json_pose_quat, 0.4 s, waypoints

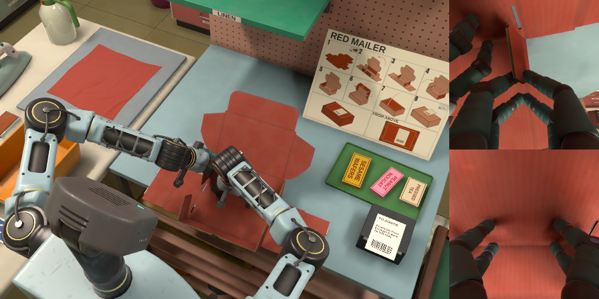R 522 11 841, 20 2 -98, -8 100 0, 76, tips 19 -46 131, 19 46 131, -19 45 131, -19 -46 131. L 554 115 910, 62 -10 -78, 17 99 1, 0, tips 19 4 130, 19 -9 131, -19 -6 130, -19 4 130. Base. Camera -118 -341 2011, 52 31 -79, 48 -88 -3
{"right": {"position": [0.522, 0.011, 0.841], "rotation": [0.099, -0.042, 0.994, 0.006], "gripper": 0.076, "thumb": [0.019, -0.046, 0.131], "index": [0.019, 0.046, 0.131], "middle": [-0.019, 0.045, 0.131], "ring": [-0.019, -0.046, 0.131]}, "left": {"position": [0.554, 0.115, 0.910], "rotation": [0.333, 0.081, 0.939, -0.024], "gripper": 0.000, "thumb": [0.019, 0.004, 0.130], "index": [0.019, -0.009, 0.131], "middle": [-0.019, -0.006, 0.130], "ring": [-0.019, 0.004, 0.130]}, "base": [0.000, 0.000, 0.000]}

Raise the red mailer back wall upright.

{"right": {"position": [0.522, 0.011, 0.831], "rotation": [0.103, -0.039, 0.994, 0.005], "gripper": 0.083, "thumb": [0.019, -0.048, 0.132], "index": [0.019, 0.051, 0.131], "middle": [-0.019, 0.046, 0.131], "ring": [-0.019, -0.047, 0.131]}, "left": {"position": [0.509, 0.110, 0.891], "rotation": [0.369, 0.124, 0.920, -0.050], "thumb": [0.019, -0.015, 0.119], "index": [0.019, 0.023, 0.110], "middle": [-0.019, 0.022, 0.112], "ring": [-0.019, -0.023, 0.111]}}
